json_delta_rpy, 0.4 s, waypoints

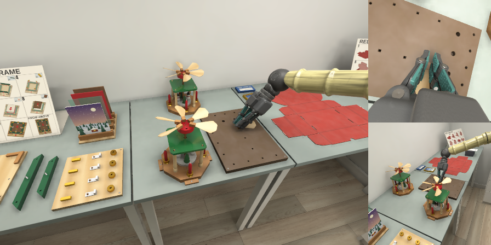R 765 -130 49, -22 50 -84, 92 40 0, 11. Camera 133 14 574, 74 13 -66, 17 -99 0

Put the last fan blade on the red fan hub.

{"arm": {"position": {"x": -25.7, "y": 23.8, "z": 104.8}, "rotation": {"roll": 0.0, "pitch": -0.3, "yaw": -10.8}, "grip": 0.08}}
